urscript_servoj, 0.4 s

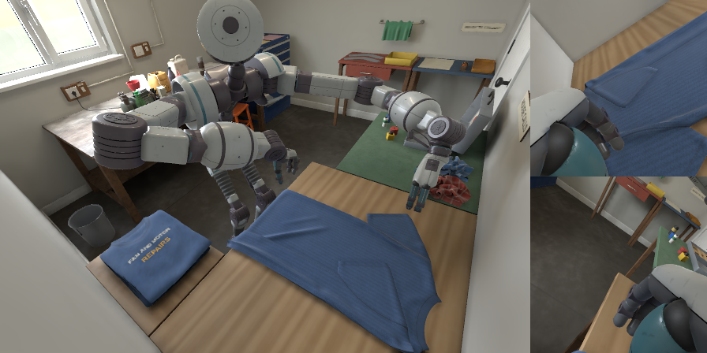R joints -39 136 58 133 112 -34 -36, 444 -8 120, 0 1 -100, -28 96 1, 59, tips 22 19 153, 30 98 155, 6 98 155. L joints 109 44 -77 73 108 -65 -47, 871 229 126, 0 -2 -100, -36 93 -2, 59, tips 21 -18 153, 30 -98 155, 5 -98 155. Torso joints 395. Base. Camera 1077 -550 797, -64 44 -63, 61 78 -8
servoj([-0.6795, 2.3781, 1.0184, 2.3255, 1.9633, -0.5891, -0.6312]) # right
rq_move(129) # right
set_thumb([0.022, 0.019, 0.153]) # right
set_index([0.030, 0.098, 0.155]) # right
set_middle([0.006, 0.098, 0.155]) # right
servoj([1.9042, 0.7729, -1.3452, 1.2683, 1.8878, -1.1339, -0.8277]) # left
rq_move(128) # left
set_thumb([0.021, -0.018, 0.153]) # left
set_index([0.030, -0.098, 0.155]) # left
set_middle([0.005, -0.098, 0.155]) # left
set_torso([0.395])
set_base([0.000, 0.000, 0.0000])

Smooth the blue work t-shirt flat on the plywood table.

servoj([-0.7344, 2.3916, 0.9523, 2.3147, 1.8700, -0.5263, -0.6285]) # right
rq_move(152) # right
set_thumb([0.022, 0.024, 0.153]) # right
set_index([0.030, 0.094, 0.154]) # right
set_middle([0.006, 0.095, 0.154]) # right
servoj([1.8513, 0.7683, -1.3657, 1.2526, 1.8987, -1.0683, -0.8768]) # left
rq_move(152) # left
set_thumb([0.022, -0.024, 0.153]) # left
set_index([0.030, -0.094, 0.154]) # left
set_middle([0.006, -0.095, 0.154]) # left
set_base([0.000, 0.000, 0.0002])
